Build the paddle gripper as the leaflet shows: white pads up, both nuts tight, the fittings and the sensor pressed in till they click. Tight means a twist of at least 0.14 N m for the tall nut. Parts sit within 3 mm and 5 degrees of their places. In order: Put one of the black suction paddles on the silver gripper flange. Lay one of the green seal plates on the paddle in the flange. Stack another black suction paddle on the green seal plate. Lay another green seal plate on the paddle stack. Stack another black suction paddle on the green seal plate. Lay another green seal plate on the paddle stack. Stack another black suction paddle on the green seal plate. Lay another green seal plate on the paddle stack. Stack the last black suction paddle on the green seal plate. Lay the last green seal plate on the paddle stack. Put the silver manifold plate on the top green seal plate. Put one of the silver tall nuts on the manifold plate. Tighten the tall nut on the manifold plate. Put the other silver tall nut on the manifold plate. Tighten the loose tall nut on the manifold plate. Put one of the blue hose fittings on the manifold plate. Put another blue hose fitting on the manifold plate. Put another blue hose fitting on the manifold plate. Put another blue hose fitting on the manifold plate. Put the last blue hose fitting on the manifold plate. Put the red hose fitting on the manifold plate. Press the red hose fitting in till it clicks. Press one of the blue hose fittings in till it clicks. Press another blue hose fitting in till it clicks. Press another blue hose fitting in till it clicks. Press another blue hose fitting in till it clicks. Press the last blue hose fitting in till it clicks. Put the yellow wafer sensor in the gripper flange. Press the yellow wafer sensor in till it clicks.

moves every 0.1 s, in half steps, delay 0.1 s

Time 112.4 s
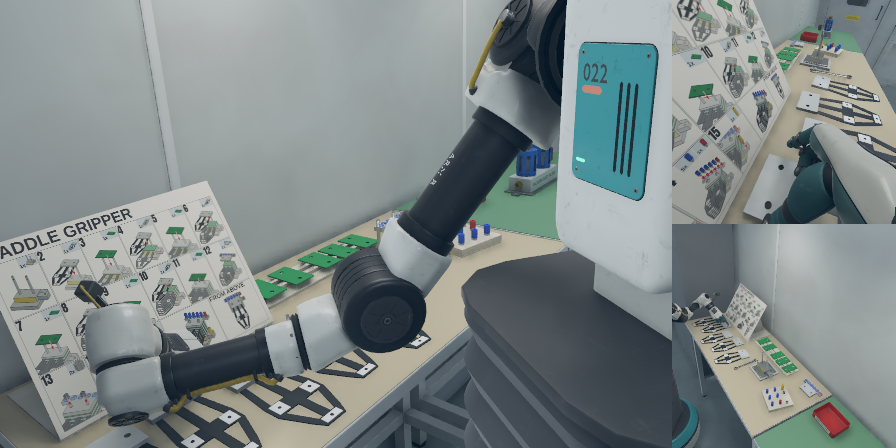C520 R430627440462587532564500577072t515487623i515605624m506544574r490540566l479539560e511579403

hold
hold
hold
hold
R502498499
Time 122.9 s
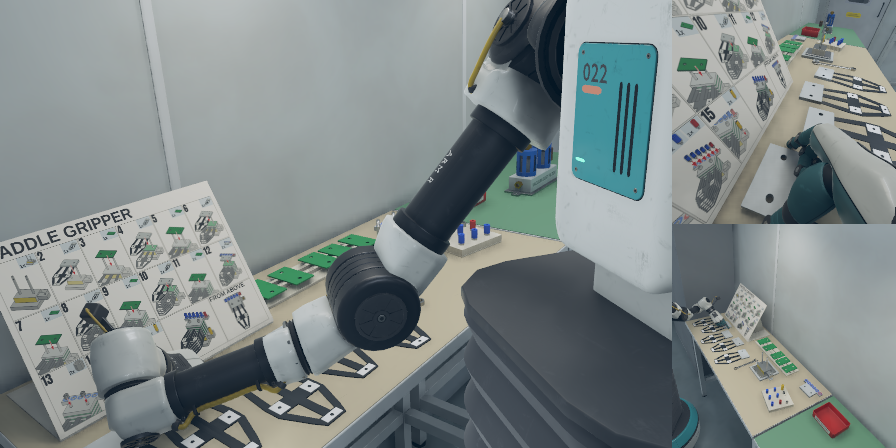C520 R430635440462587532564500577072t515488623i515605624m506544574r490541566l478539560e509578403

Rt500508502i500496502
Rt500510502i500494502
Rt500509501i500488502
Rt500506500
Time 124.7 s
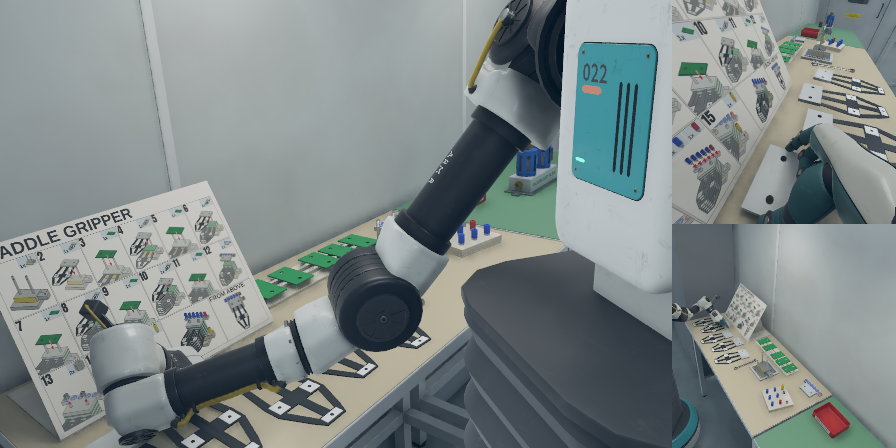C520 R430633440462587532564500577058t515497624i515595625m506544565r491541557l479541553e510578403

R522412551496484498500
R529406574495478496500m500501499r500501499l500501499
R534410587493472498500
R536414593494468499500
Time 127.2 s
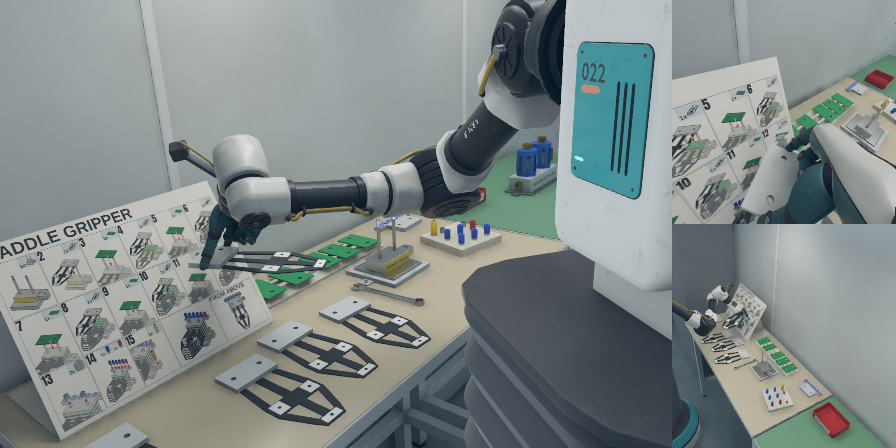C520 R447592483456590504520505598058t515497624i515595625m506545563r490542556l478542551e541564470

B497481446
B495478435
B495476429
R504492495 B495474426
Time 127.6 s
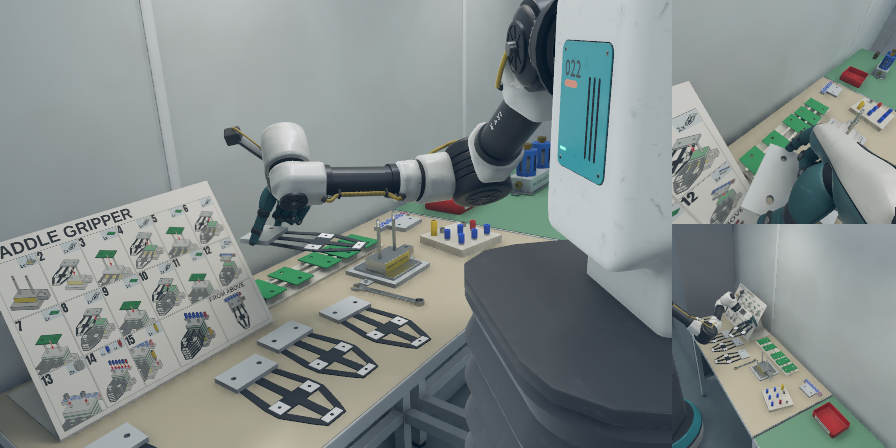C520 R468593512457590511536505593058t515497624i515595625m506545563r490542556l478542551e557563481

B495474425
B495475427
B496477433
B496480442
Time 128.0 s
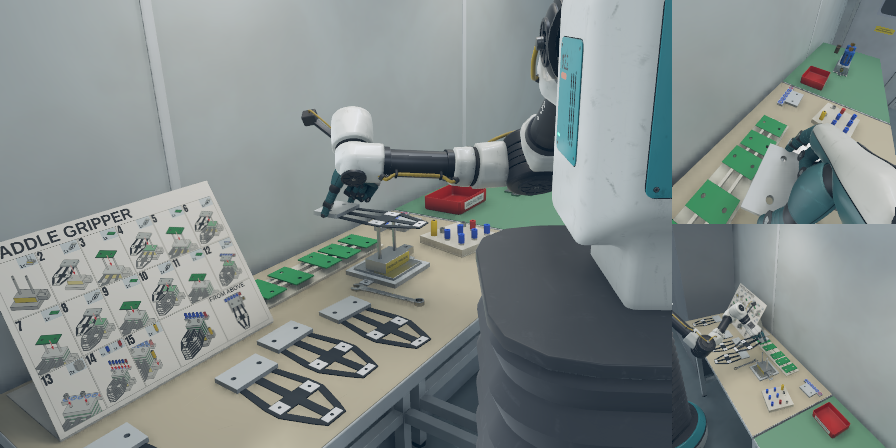C520 R502592541460590520554505584058t515497624i515595625m506545563r490542556l478542551e582564492

B497484454
B498489468
B499494484
hold
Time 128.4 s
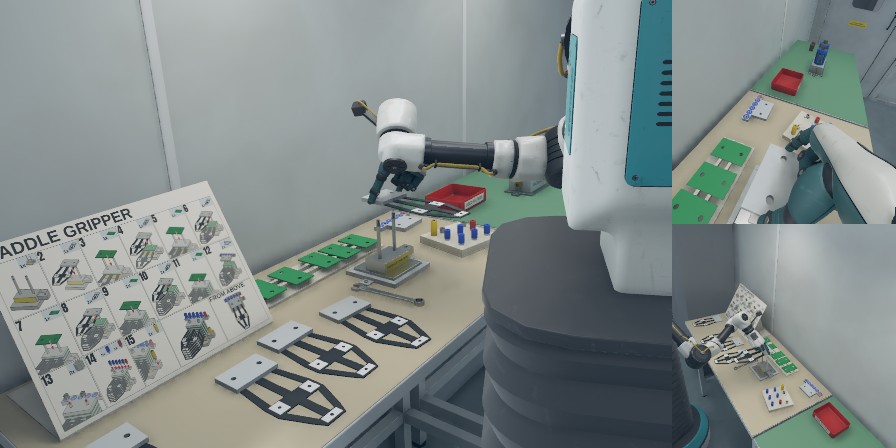C520 R524592554463589525564506577058t515497624i515595625m506545563r490542556l478542551e600564497

hold
hold
hold
hold
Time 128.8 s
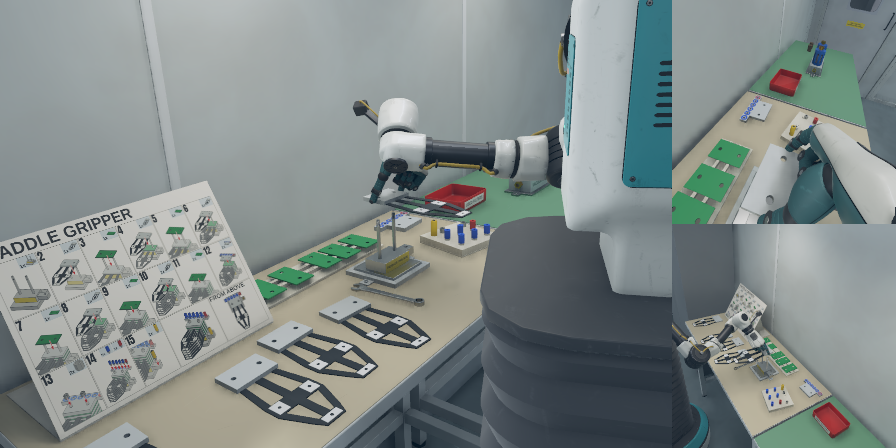C520 R524592554463589525564505576058t515497624i515595625m506545563r490542556l478542551e601564497

hold
hold
hold
R498498497
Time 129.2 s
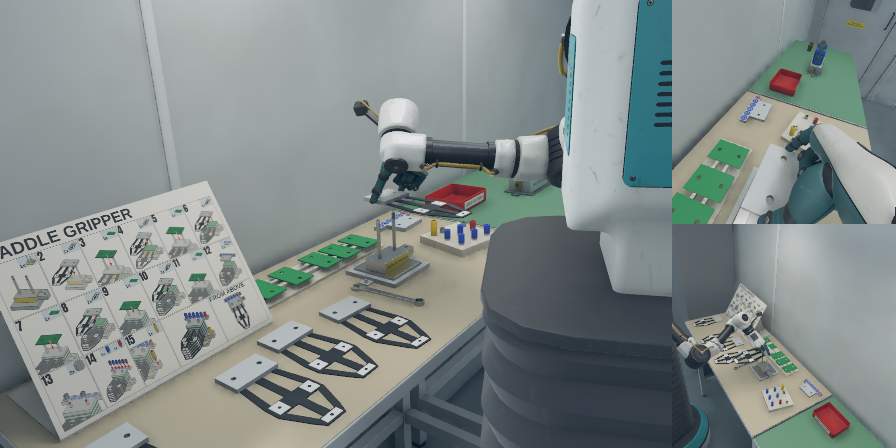C520 R524592554463590525564505576058t515497624i515595625m506545563r490542556l478542551e601564497

R496512495
R494528495
R495534494
R496530495
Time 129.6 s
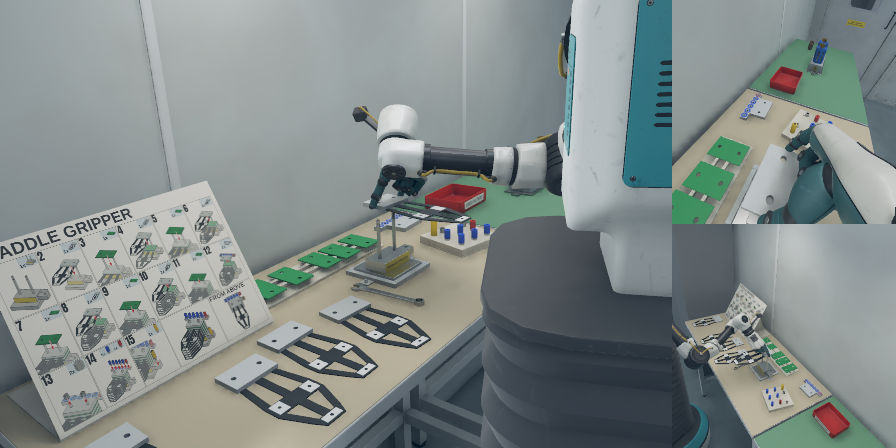C520 R524596554463590525564505576058t515497624i515595625m506545563r490542556l478542551e600566495

R499516496
hold
R499496498
hold
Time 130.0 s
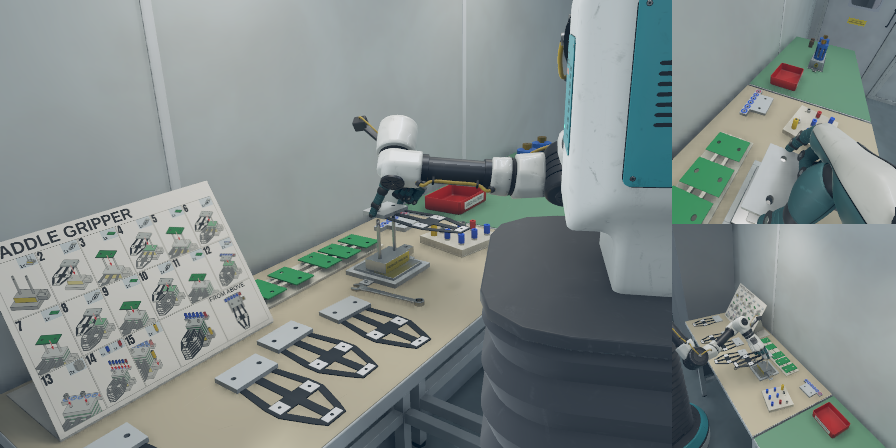C520 R523600554463590525564505576058t515497624i515595625m506545563r490542556l478542551e599570492

hold
R500498497501500502500
R500500497502502503500
R499502498502502503500
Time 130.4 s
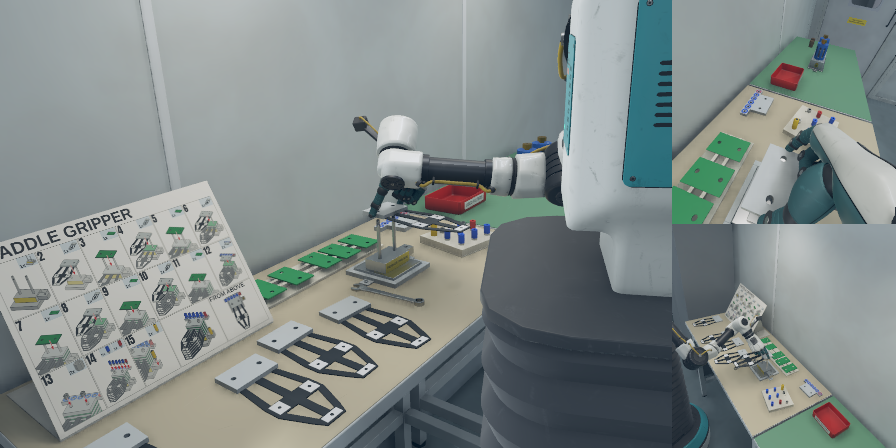C520 R523600554462589525564505576058t515497624i515595625m506545563r490542556l478542551e599570492

R499504498
R499506498
R500508497
R500508497
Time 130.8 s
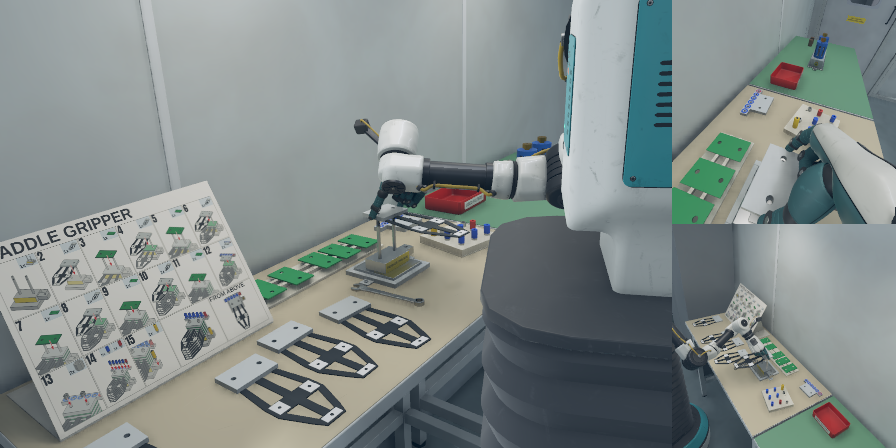C520 R523601554462589526565506576058t515497624i515595625m506545563r490542556l478542551e599571491

R500508497
R502508499
R502508499
R500506497
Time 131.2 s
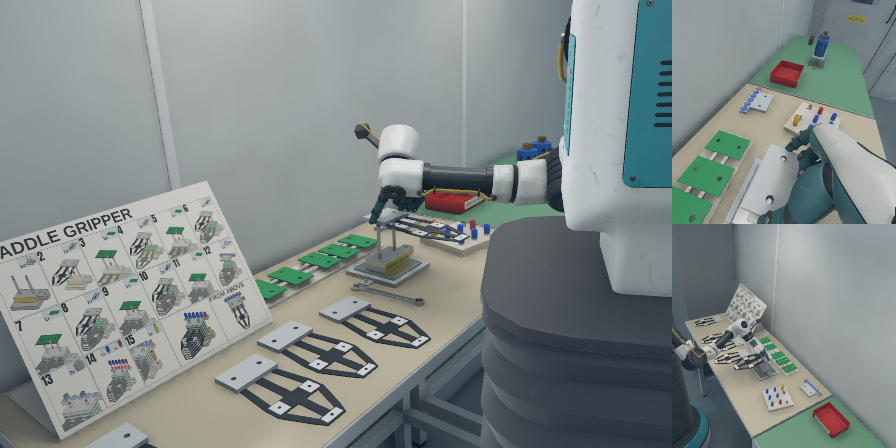C520 R524604554462589526565506576058t515497624i515595625m506545563r490542556l478542551e599572490

R500508497
R500508497
R499508498
R499504498502500499500
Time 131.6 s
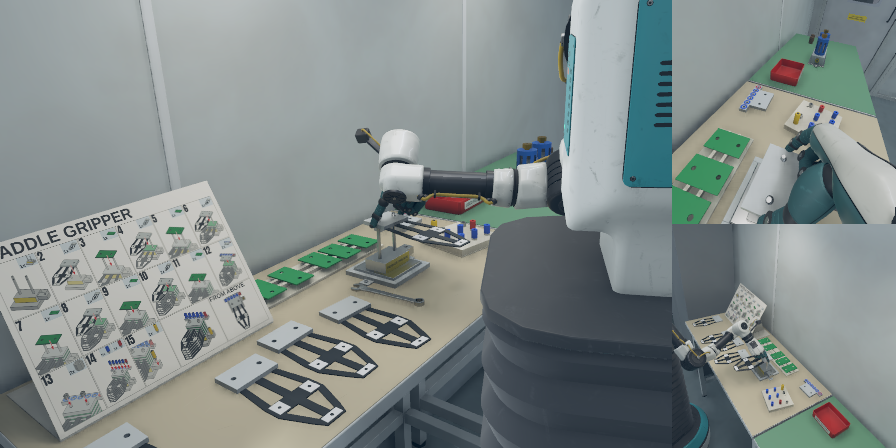C520 R524606554462589526565506576058t515497624i515595625m506545563r490542556l478542551e599573489

R499500498
hold
hold
R498520497500500493500
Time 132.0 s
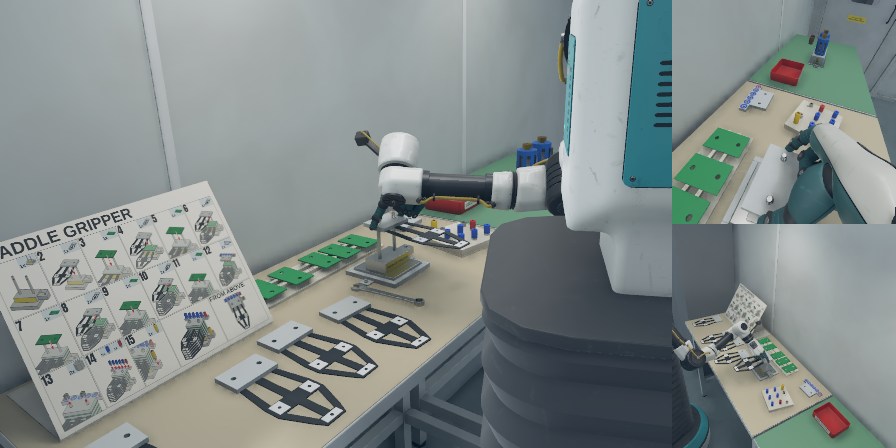C520 R523607554462589527565505576058t515497624i515595625m506545563r490542556l478542551e598574488

R496546498502500486500
R495570496500500487500
R496572498
R498560497
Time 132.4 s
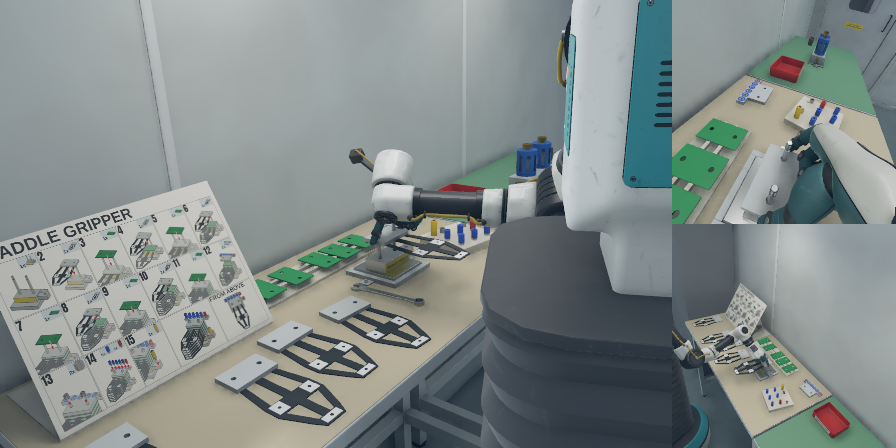C520 R523617554468591527565500576058t515497624i515595625m506545563r490542556l478542551e593579482

R500540497
R500518497
hold
hold
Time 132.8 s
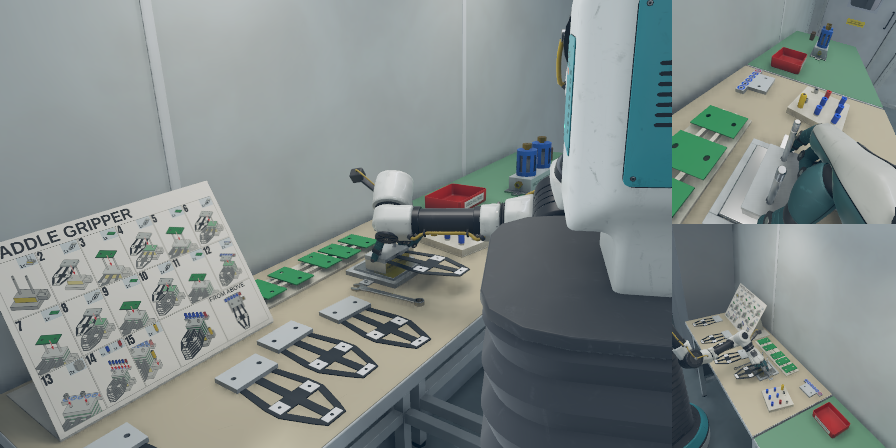C520 R523625554468591527565500576058t515497624i515595625m506545563r490542556l478542551e591582478

Rt501525501i502476501r500501500
R499494498t500508501i500492501r500501500
Rt500499500i500501500r500499500
R499488498t500497500i499503500r500499500
R500472497t500496500i500505500
R500450497t501492498i501509498m500499505r500499504l500499504
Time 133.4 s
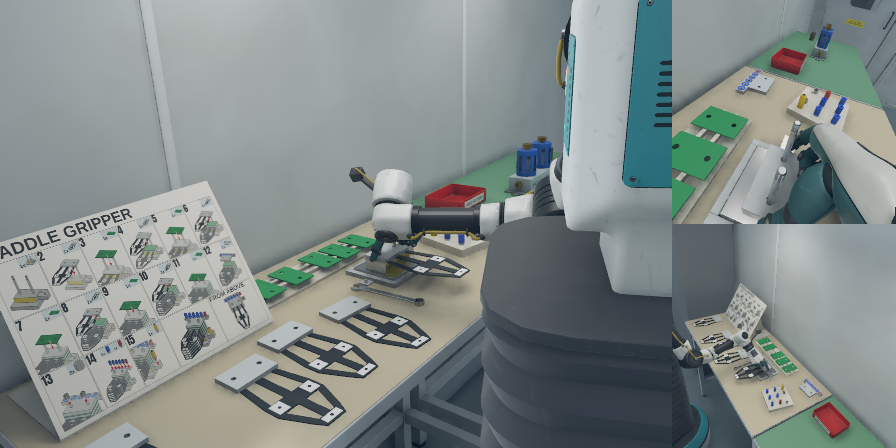C520 R523623554468591527565500576063t515494624i514598625m506545563r490542556l478542551e591581479

R500424497t501494499i501507498m500498507r500499503l500499503
R499402498t500497499i500503499m500498507r500499507l501498506
R492394496500494497500i500502499m500500506l500499503
R480398493500486497500m500501504l500500503
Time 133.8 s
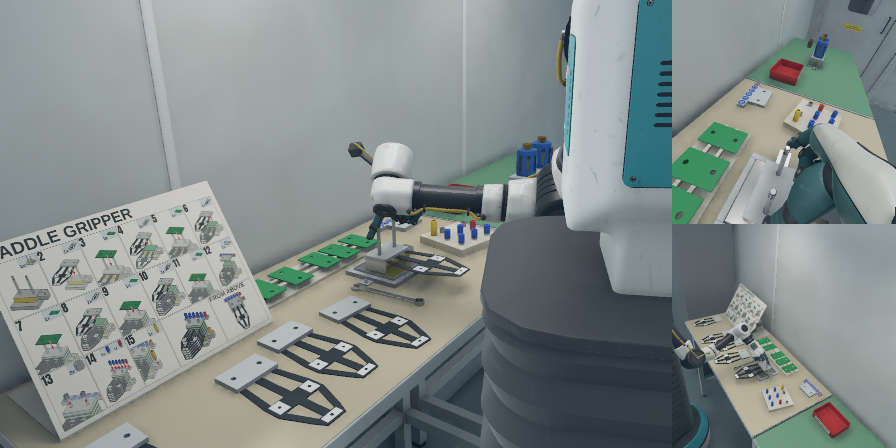C520 R523609554468591527565500576071t515487623i515604624m506542570r490540562l479540556e593578484

R449428486498464497500m500501503r500500502l500500502
R419462477495442494500i500501500r500500502l501499502
R400496471495430494500l500500501
R394512468496428495500l500500501
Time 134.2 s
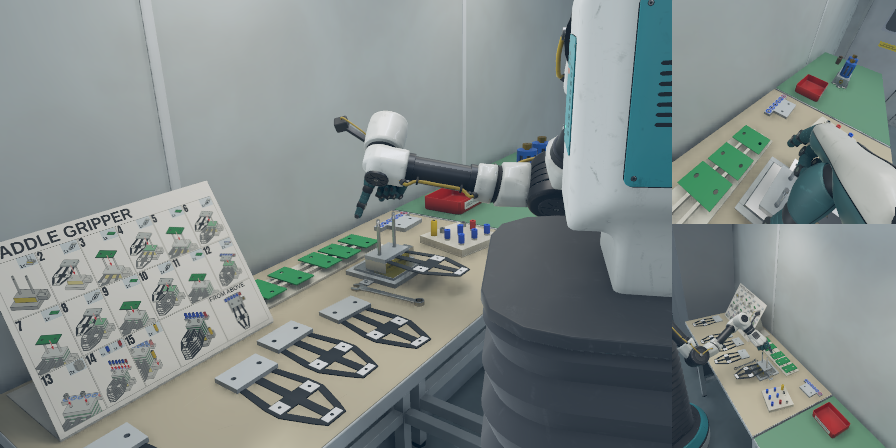C520 R512597550465592516542500591072t515488623i515606623m506544574r490540565l479539559e591574489

R392524467495426496500r500500501
R392528467494426499500
R392534467497426502500
R390538466498426504500
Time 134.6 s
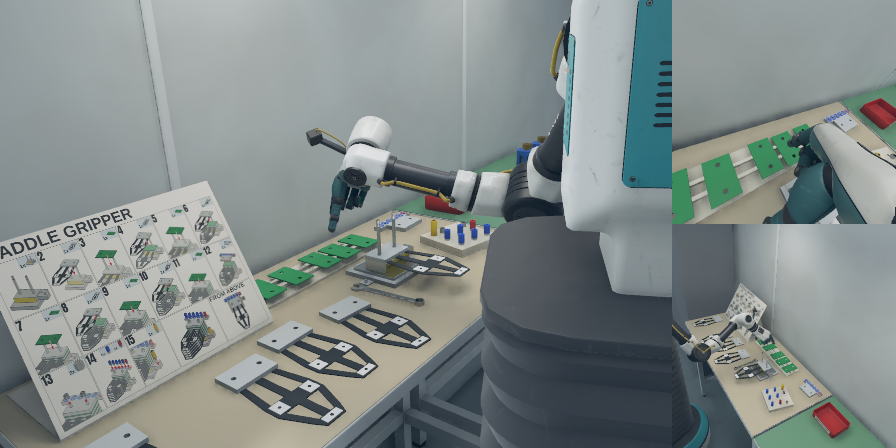C520 R491602544465593495493503600072t515488623i515606624m506544574r490540566l478539559e581577484

R392542465499428506500
R395544465498432507500
R400552466499434508500
R409554467500440510500
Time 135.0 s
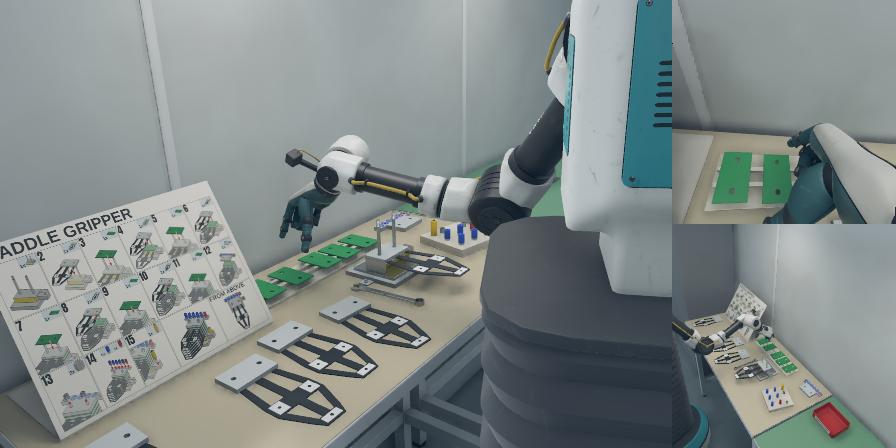C520 R470611536469592477448504585072t515488623i515606624m506544574r490540566l478539559e566577481

R425560472502452509500
R445560477500466507500
R468556482501480504500
R486540488502490503500
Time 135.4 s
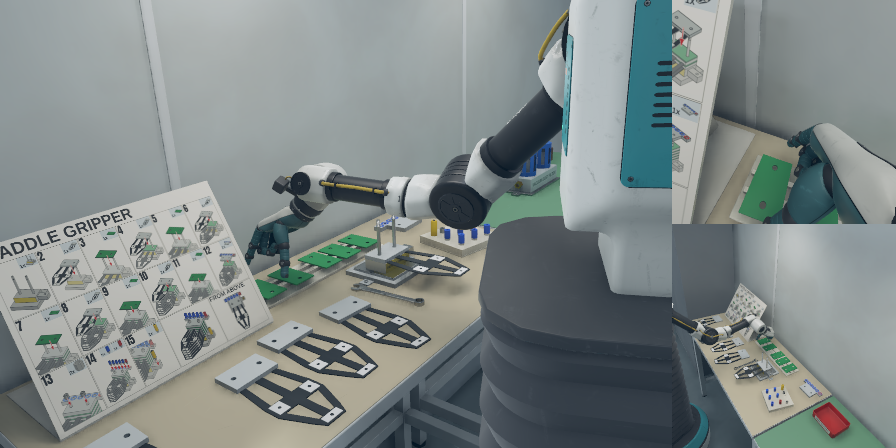C520 R456622531473591468424501566072t515488623i515606624m506544574r490540566l478539559e551571479

R500522493
hold
R503498498
hold
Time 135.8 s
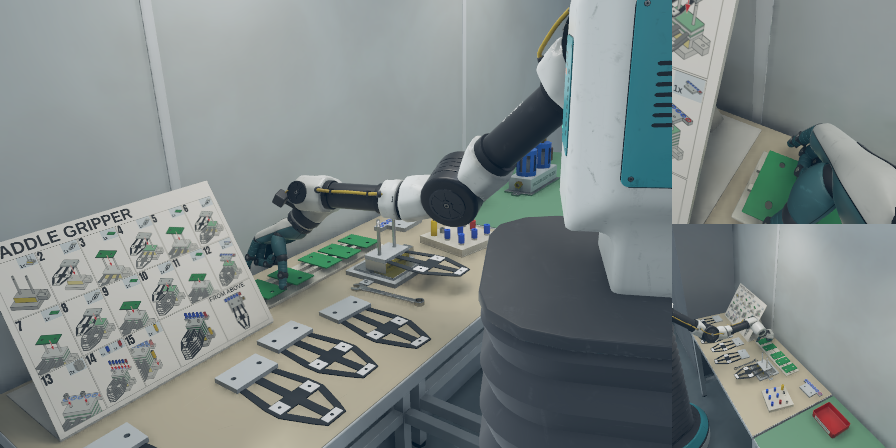C520 R455627530473591468423499564072t515488623i515606624m506544574r490540566l478539559e547570478

hold
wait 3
R504494495
hold
hold
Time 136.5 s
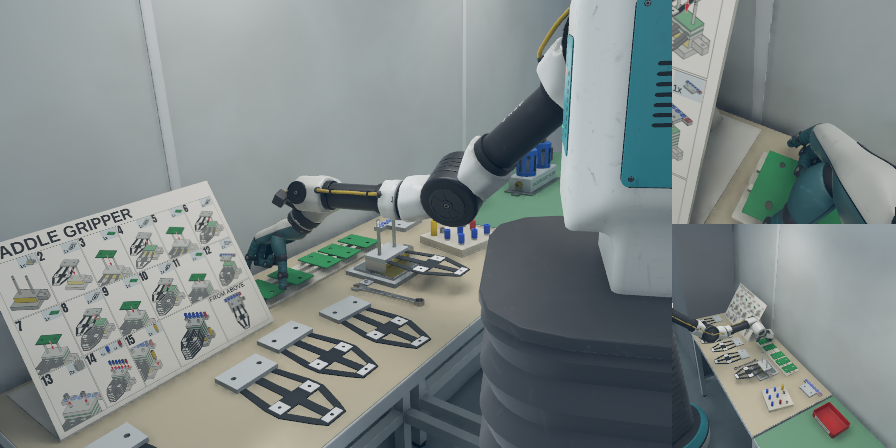C520 R455627530473591468423499564072t515488623i515606624m506544574r490540566l478539559e547570478

R502496499
hold
hold
hold
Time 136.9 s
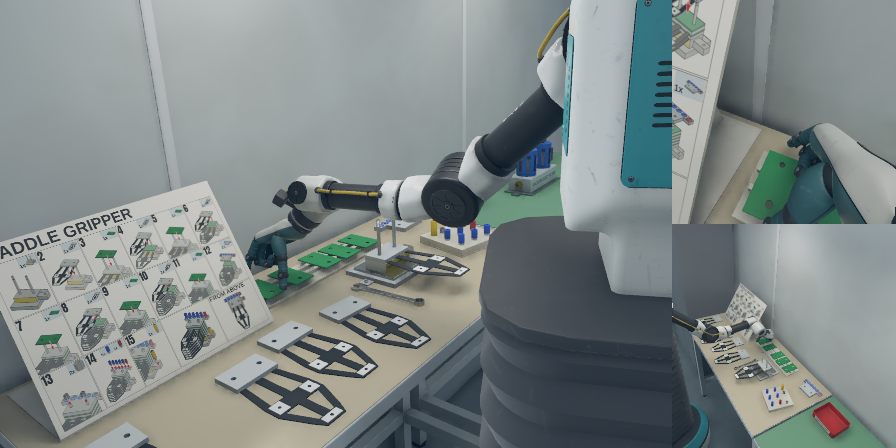C520 R455627530473591468423499564072t515488623i515606624m506544574r490540566l478539559e547570478

hold
R503502498498500501500
R506510498
R504518499
R503520498
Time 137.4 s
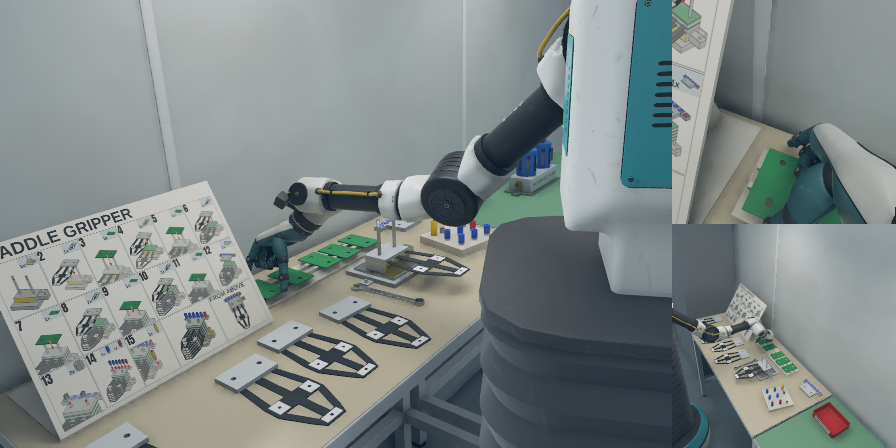C520 R456629531473590467423500564072t515488623i515606624m506544574r490540566l478539559e547570478

R502516496
R502508496
R500500497
hold
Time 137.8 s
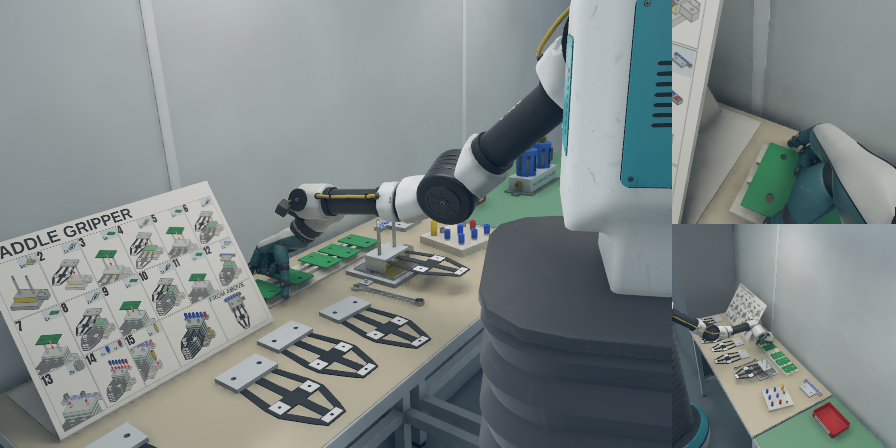C520 R456632531472590467423500564072t515488623i515606624m506544574r490540566l478539559e546569478

R502496496
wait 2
Rt500511502i500495502
hold
Rt500510501
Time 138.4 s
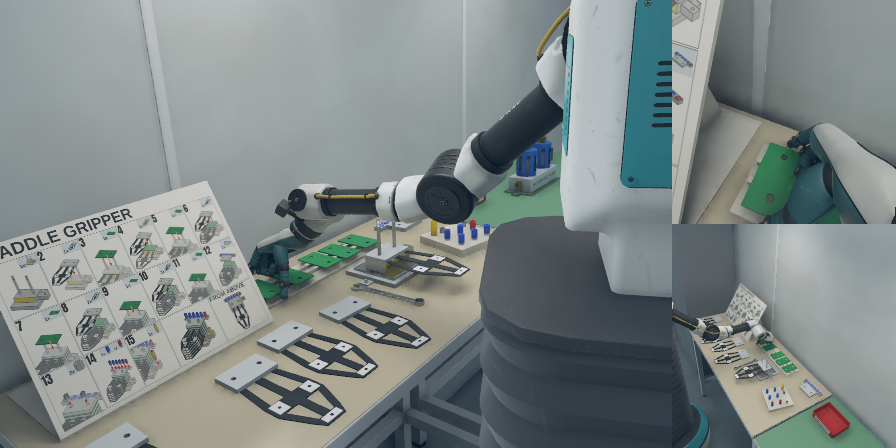C520 R456632531472590467423500564065t515493624i515603625m506544574r490540566l478539559e545568478

Rt500506500i500494500
Rt500502501i500496501
Rt500507501i500492502m500500498r500500498l501500499
Rt500513502i500488503m500500497r500500497l501500497
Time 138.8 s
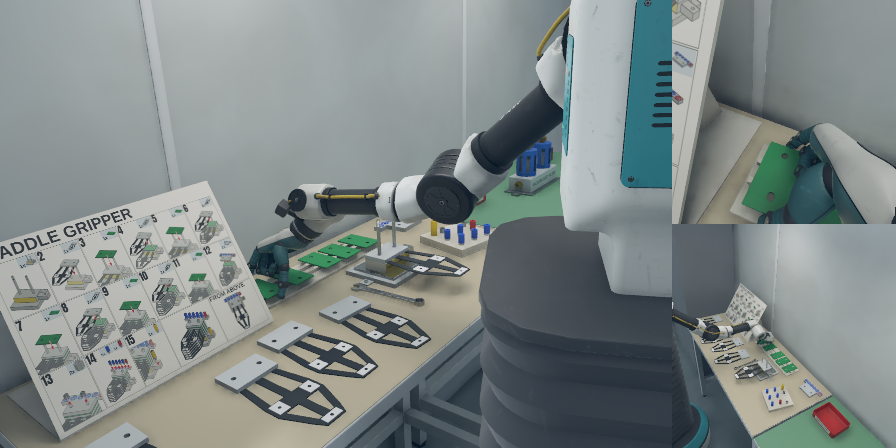C520 R456632531472590467423500564060t515497624i515600625m506544574r490540566l478539559e545568478

Rt500514501i500487503m500500497
Rt500515501i500486502m500500497r500500497l501500497
Rm500500497r500500497l500500498
Rm500500497l500500498
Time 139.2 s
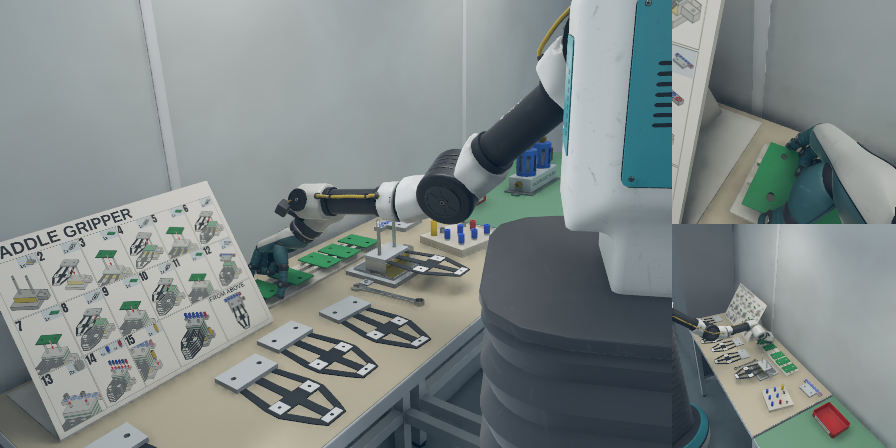C520 R456632531472590467423499564058t515499625i515599626m506544570r490540562l479539556e545568478

Rm500500497r500500497l500500498
hold
Rm500500497r500501497l500501498
R503484498
R506466498500502500500t501514501m500500497r499501498l500501498
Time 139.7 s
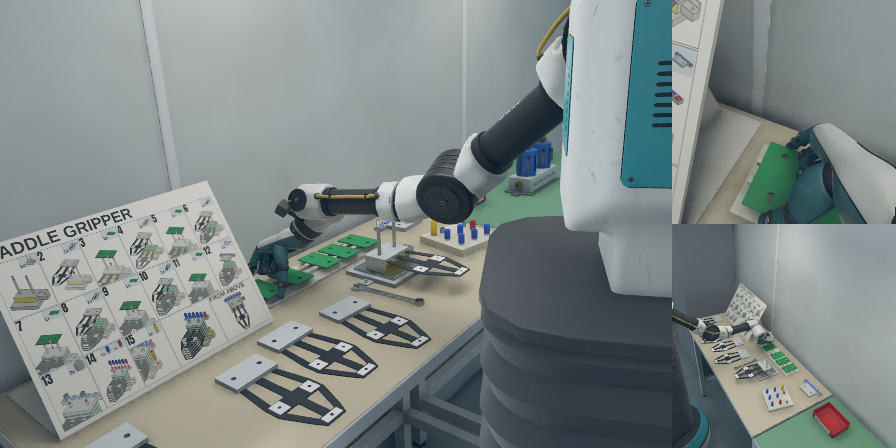C520 R456632530472590467423500564058t515499625i515599625m506544566r491541558l479540553e545568478

R520444507502512499500
R541430514502524496500
R561424521504538495500m500501499r500501499l500501499
R578426523504548495500
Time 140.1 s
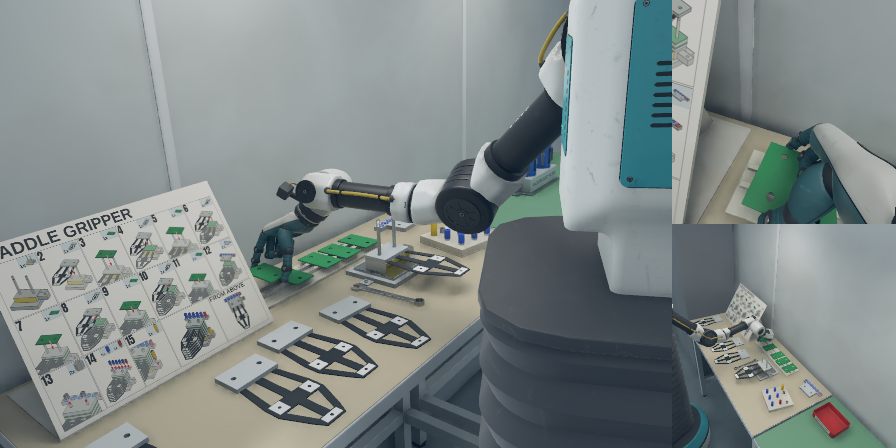C520 R461622533471591471430500571058t515499625i515599625m506544563r490541557l478541551e553573478

R594430526504560495500
R603434529504568495500
R610438531500572497500
R616440532500576500500
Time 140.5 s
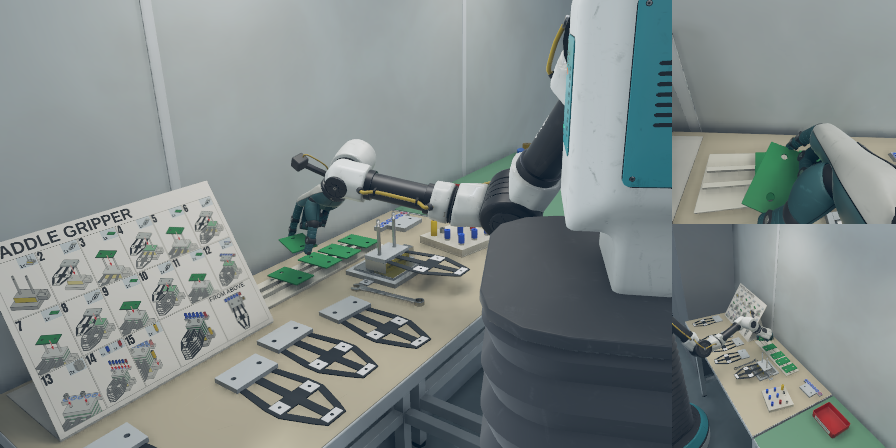C520 R479609539465593487464500593058t515499625i515599625m506545563r490542556l478542551e571579480

R618444533500578503500
R617448531499578506500
R614456531499578508500
R613462529497578512500
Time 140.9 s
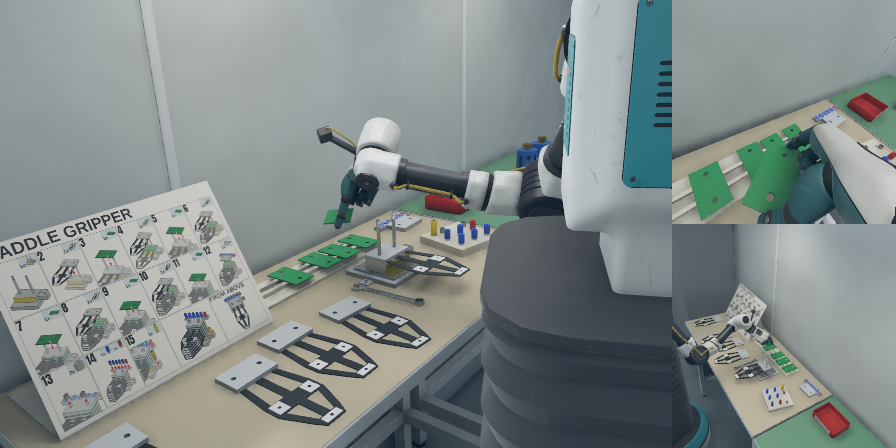C520 R501599546460591506515500599058t515499625i515599625m506545563r490542556l478542551e587577485

R606480527497574515500
R594500524497566515500
R566520517496548511500
R537530509496528505500
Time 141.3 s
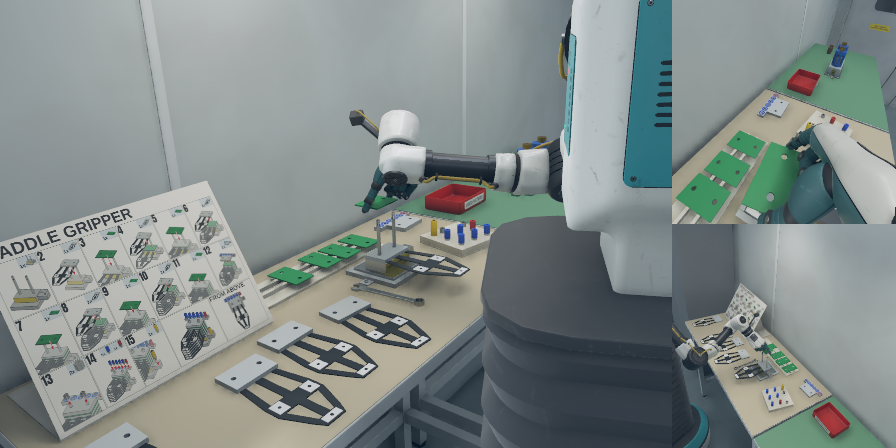C520 R520596552457587524558506581058t515499625i515599625m506545563r490542556l478542551e600569493

R514526505
R503516500t499514501r500501500
R499502498
hold
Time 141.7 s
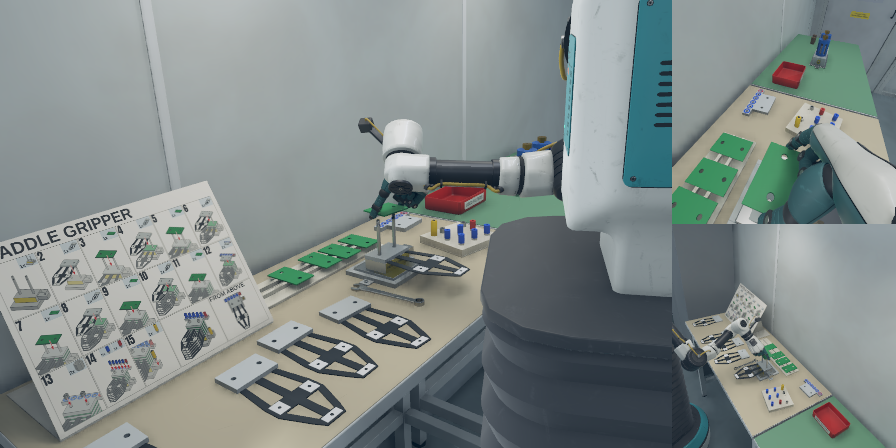C520 R523601554458587526564508577058t515499625i515599625m506545563r490542556l478542551e602569492

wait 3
R499498498
R497498500
hold
hold
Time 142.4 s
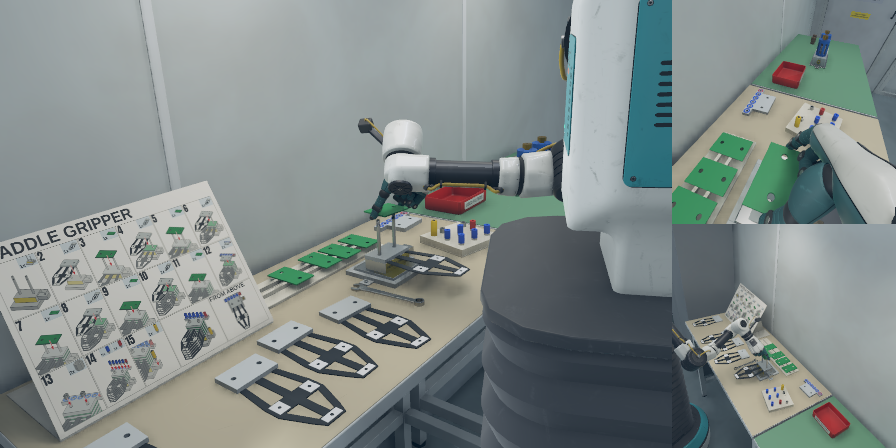C520 R523601554458587526564507577058t514499625i515599625m506545563r490543556l478542551e602569492

hold
R498498497501502502500
R498500497504502502500
R496502495504502502500
R498504497t502514501
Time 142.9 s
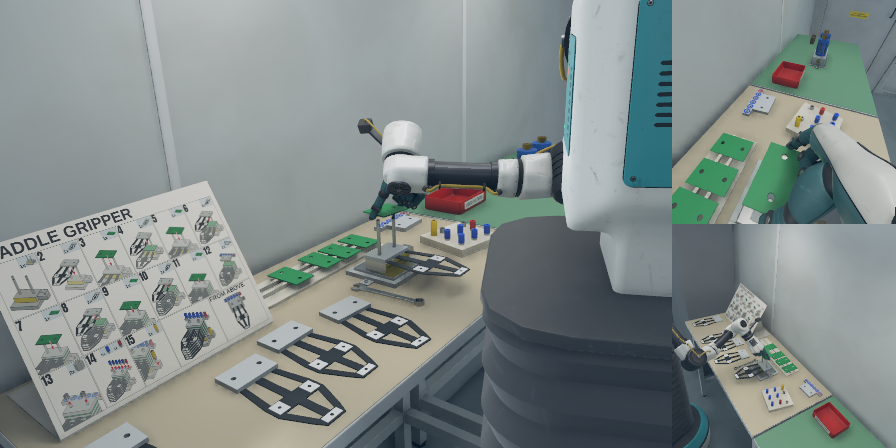C520 R523601554458586527564507576058t514499625i515599625m506545563r490543556l478542551e601570491

R498508497501500502500
R500510497
R500510497
R500508497
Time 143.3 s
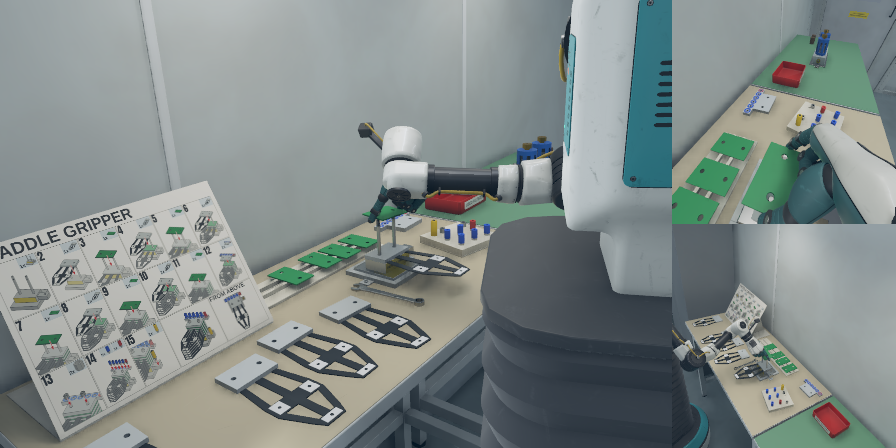C520 R523603553457586528565507576058t515499625i515599625m506545563r490543556l478542551e601571490

R500510497
R500510497
R500510497t499514501
R499508498
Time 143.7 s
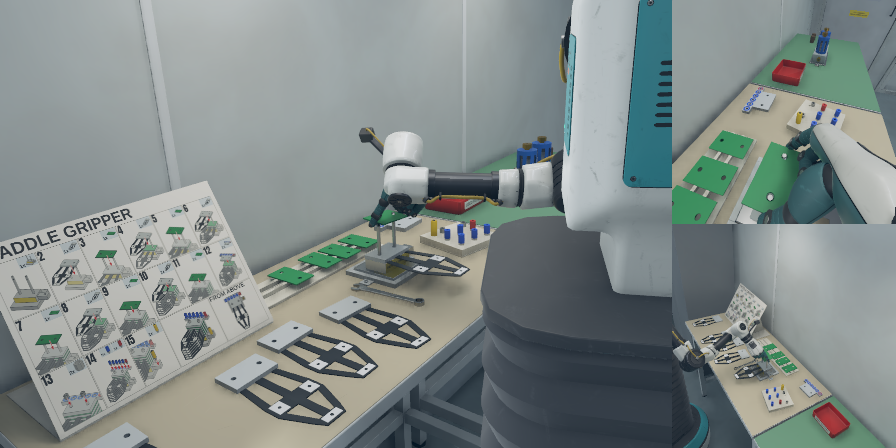C520 R523606553457586528565507576058t515499625i515599625m506545563r490543556l478542551e601573488

R499508498
R499510498
R499508498
R499504498
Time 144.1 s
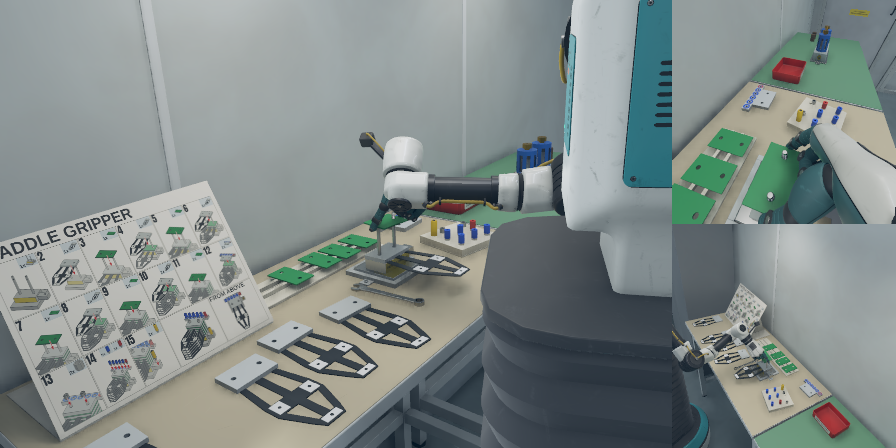C520 R523608553457586528564507576058t514499625i515599625m506545563r490543556l478542551e600574487

hold
hold
R500500497500500497500
R498518497501500489500
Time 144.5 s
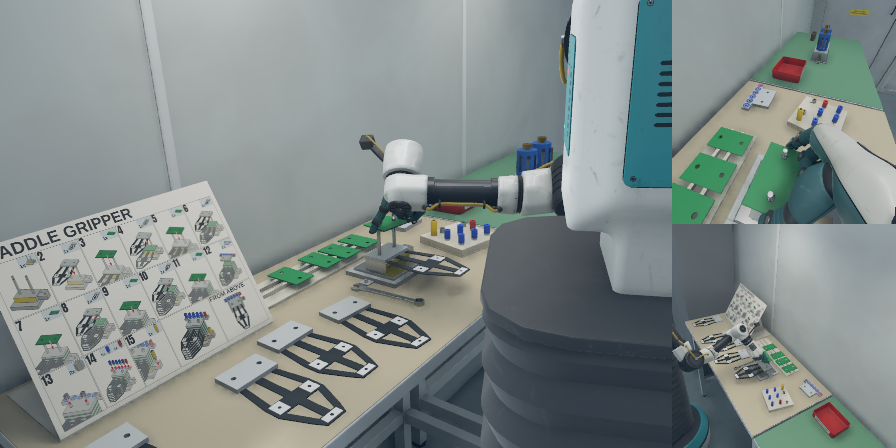C520 R523609553457586528564507576058t514499625i515599625m506545563r490543556l478542551e600574487

R496538498503502480500
R493558498501502482500
R495562496
R498554497500500497500
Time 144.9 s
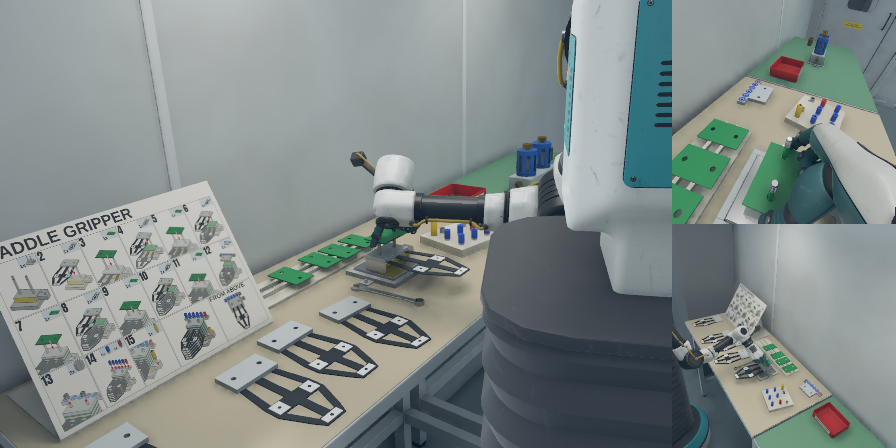C520 R523618553467590529565500576058t514499625i515599625m506545563r490543556l478542551e593580481

R502536499
R500516497
R500504497
Rt502514501
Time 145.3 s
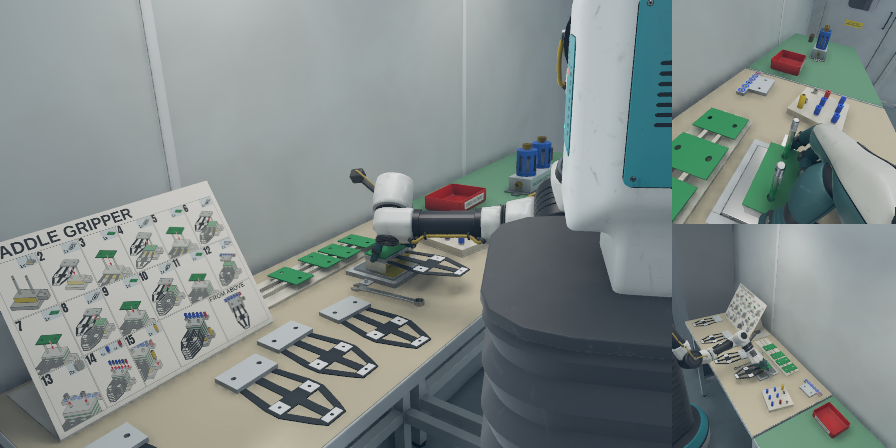C520 R523624553467590529565499576058t514499625i515599625m506545563r490543556l478542551e591582477

hold
hold
R499496498t500507501i500494502
Rt499500500i499500500
R500494500t499498500i500502500
